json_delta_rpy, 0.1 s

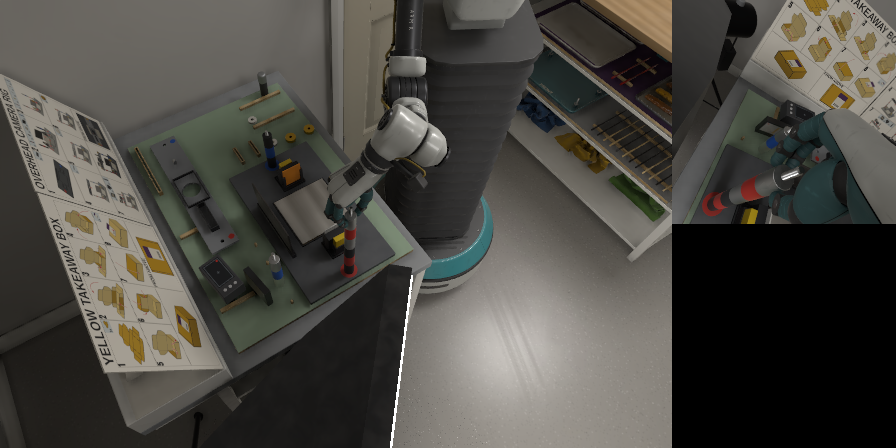R 545 -347 1071, 1 0 -100, 39 -92 0, 20, tips 10 28 124, 24 64 125, 6 63 125, -10 41 57, -22 41 52. Base. Camera 1103 -390 1948, -53 1 -85, 4 100 -1

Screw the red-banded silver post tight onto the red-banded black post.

{"arm": {"position": {"x": 0.0, "y": -0.4, "z": 0.0}, "rotation": {"roll": 0.0, "pitch": 0.2, "yaw": 11.7}, "grip": 0.26}}
